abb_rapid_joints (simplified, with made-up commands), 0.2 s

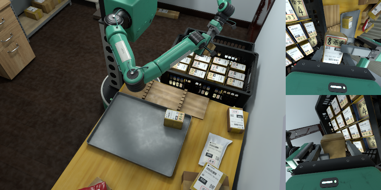R joints 82 44 -72 109 -80 59 -105, 582 -56 1033, 16 70 -70, -16 -68 -72, 88. L joints 106 33 -103 97 138 -54 35, 565 -10 1035, -17 -68 -72, -17 -70 70, 63. Torso joints 566. Base. Camera 771 -1138 1916, -30 53 -79, 87 49 0
T_ROB_R: MoveAbsJ [82.2,44.3,-71.7,109.3,-80.3,59.1,-105.0], v10, fine, tool0;
T_ROB_R: g_MoveTo 88.5;
T_ROB_L: MoveAbsJ [106.0,32.5,-102.7,97.0,137.6,-53.8,35.5], v10, fine, tool0;
T_ROB_L: g_MoveTo 63.2;
Set_torso [566.0];
Set_base [0.0,0.0,0.0];

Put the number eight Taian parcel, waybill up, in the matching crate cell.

T_ROB_R: MoveAbsJ [84.0,46.8,-69.9,109.7,-76.8,61.9,-104.2], v200, fine, tool0;
T_ROB_L: MoveAbsJ [107.0,32.3,-102.3,97.1,137.2,-54.6,33.2], v60, fine, tool0;
T_ROB_L: g_MoveTo 59.7;
Set_base [-0.1,0.0,0.0];
